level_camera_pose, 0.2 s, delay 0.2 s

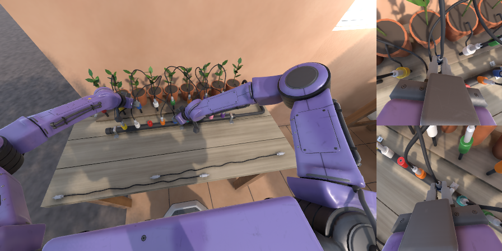R -66 582 457, -50 77 41, 63 0 77, 15. L -294 551 537, 22 77 61, 94 0 -33, 12. Base. Camera 657, 0 82 57, 100 0 0
R483646364450577541563500577015 L427638384522577561594500467012 B500500500

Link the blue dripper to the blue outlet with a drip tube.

R483645364450577540563500577030 L426637384521577561594500467030
